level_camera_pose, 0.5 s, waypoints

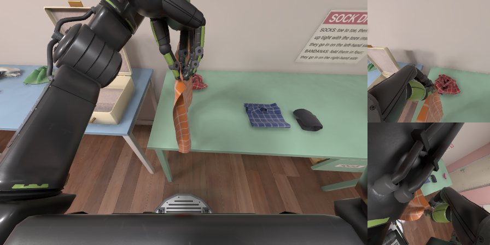R -9 140 244, 9 97 -21, 85 4 53, 0, tips 15 43 125, 21 52 126, 5 49 125, -12 46 122, -28 49 110. L 12 134 574, 36 90 23, 54 0 -84, 0, tips 19 -42 125, 22 -54 127, 7 -44 123, -13 -47 121, -28 -49 110. Base. Head 0 52. Camera 720, 0 79 61, 100 0 0
R498535311509597479585504553000t500500500i500500500m500500500r500500500l500500500 L503534393536590523554500416000t500500500i500500500m500500500r500500500l500500500 B500500500 E500500

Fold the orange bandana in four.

R511535310512593466592502539000t505535481i498478490m500492495r500501500 L516534393541588523548500412000t501466481i497525488m498505497
